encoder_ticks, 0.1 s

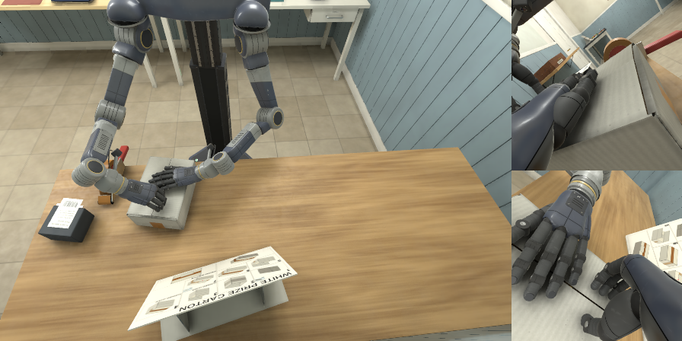R joints 20 55 -40 52 70 -89 -77, 575 -122 923, 0 3 -100, 1 100 3, 37, tips 15 21 124, 21 73 125, 4 72 125, -13 73 121, -27 75 110. L joints 29 31 -67 74 85 -50 -69, 469 -71 858, 8 -44 -90, -17 88 -44, 30, tips 56 -104 74, 27 -143 97, 4 -153 102, -17 -145 97, -40 -123 85. Torso joints 632. Base. Camera 958 232 1745, -54 1 -84, -3 100 3
2280,2677,1590,2636,2848,1032,1177,37,15,21,124,21,73,125,4,72,125,-13,73,121,-27,75,110,2375,2400,1282,2887,3017,1484,1258,30,56,-104,74,27,-143,97,4,-153,102,-17,-145,97,-40,-123,85,632,0,0,2048

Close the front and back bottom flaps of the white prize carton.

2280,2674,1590,2631,2847,1034,1172,31,15,27,124,21,70,125,4,70,125,-13,73,121,-27,75,109,2374,2401,1283,2886,3017,1484,1258,29,56,-104,74,27,-144,96,4,-153,102,-18,-145,98,-40,-122,86,632,0,0,2048
